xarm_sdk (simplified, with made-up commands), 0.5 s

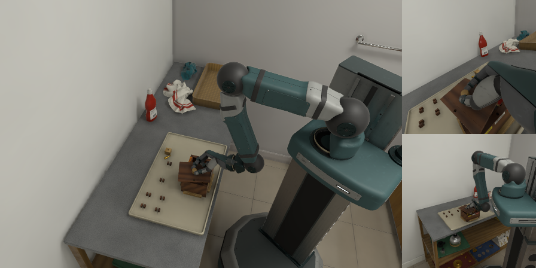R 289 -356 120, 78 -29 -55, -34 -94 1, 4, tips 15 32 124, 16 60 125, 7 44 63. Base. Camera 810 160 1047, -51 -49 -70, -74 67 6
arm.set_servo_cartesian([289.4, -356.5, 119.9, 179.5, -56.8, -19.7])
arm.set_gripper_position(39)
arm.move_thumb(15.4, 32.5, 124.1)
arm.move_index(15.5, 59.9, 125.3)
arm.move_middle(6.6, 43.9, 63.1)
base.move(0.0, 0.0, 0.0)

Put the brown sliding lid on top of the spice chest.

arm.set_servo_cartesian([293.3, -354.4, 106.6, 180.5, -56.8, -20.0])
arm.set_gripper_position(0)
arm.move_thumb(17.3, 49.6, 118.7)
arm.move_index(18.7, 43.4, 119.4)
arm.move_middle(6.5, 43.9, 63.0)
base.move(0.1, 0.0, 0.0)
